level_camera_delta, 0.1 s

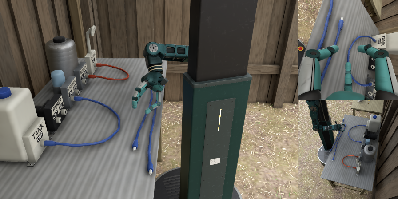R -58 588 986, -51 63 -58, -86 -41 30, 58, tips 0 -37 152, 32 18 152, -32 19 152. Base. Camera 686, -1 49 87, 100 3 0

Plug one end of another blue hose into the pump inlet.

R499500490500495500501t500501500i500500500m500500500 B500500500
